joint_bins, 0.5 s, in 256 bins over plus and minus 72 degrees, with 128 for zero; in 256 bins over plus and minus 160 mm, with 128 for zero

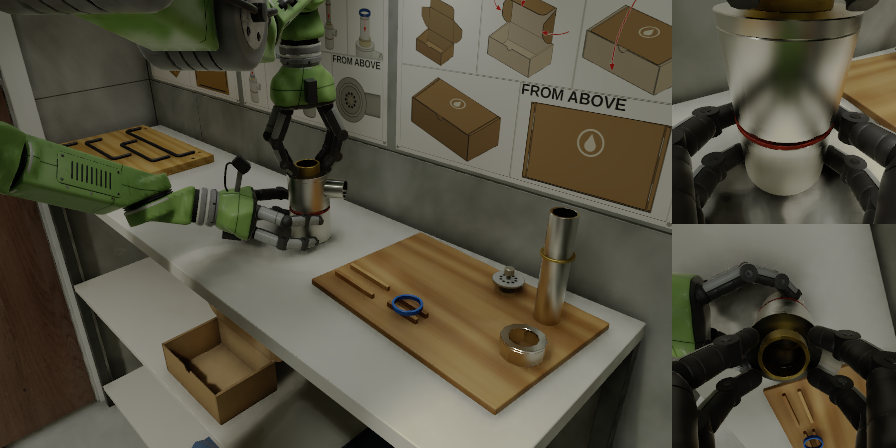R joints -17 21 35 42 139 120 -161, 585 -44 133, 0 0 -100, 74 -68 0, 36, tips 19 -26 146, 18 26 146, -18 26 146, -18 -26 146. L joints -8 7 15 35 118 -49 -21, 585 -41 32, 62 -74 -26, -77 -64 -1, 56, tips 19 37 146, 18 -36 146, -18 -36 146, -18 38 146. Torso joints 838. Base. Camera -93 -475 426, 78 44 -45, 48 -88 -3

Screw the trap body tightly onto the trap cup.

128 128 128 128 128 128 129 54 128 132 128 128 124 128 128 125 128 128 132 128 128 128 128 128 128 128 128 84 128 128 128 128 128 128 128 128 128 128 128 128 128 128 128 128
